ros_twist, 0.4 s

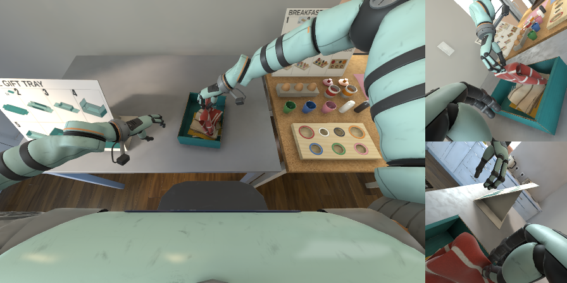R 469 28 942, 0 16 -99, 0 99 16, 0, tips 14 33 104, 17 46 106, 2 45 105. L 343 200 963, 19 -15 -97, -76 60 -24, 47, tips 13 -9 104, 18 -69 105, 3 -69 105. Base. Head 0 60. Camera 96 2 1403, 43 0 -90, 0 -100 0

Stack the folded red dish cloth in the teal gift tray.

right_twist: {linear: {x: 0.005, y: 0.017, z: -0.016}, angular: {x: -0.05, y: 0.00, z: -0.09}}
right_gripper: {position: 0.000}
right_thumb: {thumb_x: 0.000, thumb_y: 0.000, thumb_z: 0.000}
right_index: {index_x: 0.000, index_y: 0.000, index_z: 0.000}
right_middle: {middle_x: 0.000, middle_y: 0.000, middle_z: 0.000}
left_twist: {linear: {x: 0.000, y: 0.000, z: 0.000}, angular: {x: 0.00, y: 0.00, z: 0.00}}
left_gripper: {position: 0.047}
left_thumb: {thumb_x: 0.000, thumb_y: 0.000, thumb_z: 0.000}
left_index: {index_x: 0.000, index_y: 0.000, index_z: 0.000}
left_middle: {middle_x: 0.000, middle_y: 0.000, middle_z: 0.000}
cmd_vel: {linear: {x: 0.000, y: 0.000}, angular: {z: 0.000}}
head: {pan: 0.00, tilt: 0.00}
